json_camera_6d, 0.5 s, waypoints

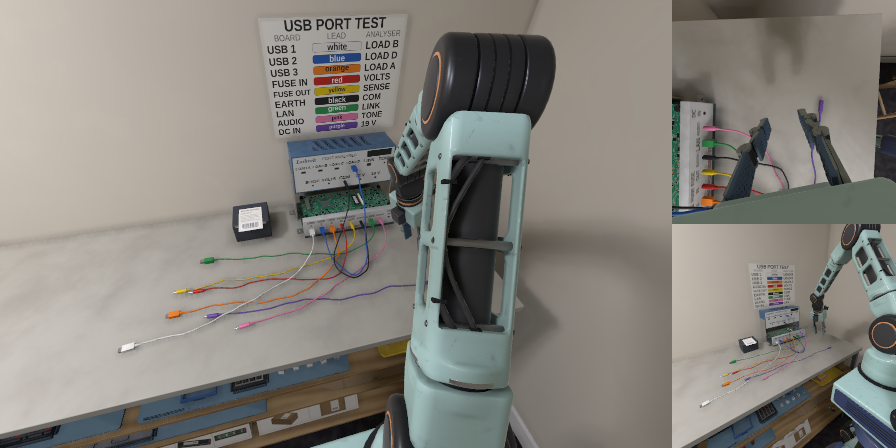R 227 44 830, 27 60 76, 50 58 -64, 50. Base. Camera 1555, 0 -74 -67
{"arm": {"position": [0.227, 0.044, 0.830], "rotation": [0.822, -0.550, 0.145, 0.503, 0.584, -0.637], "gripper": 0.050}, "base": [0.000, 0.000, 0.000]}

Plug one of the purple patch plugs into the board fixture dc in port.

{"arm": {"position": [0.273, 0.136, 0.824], "rotation": [0.926, -0.377, -0.026, 0.243, 0.648, -0.722], "gripper": 0.050}, "base": [0.000, 0.000, 0.000]}
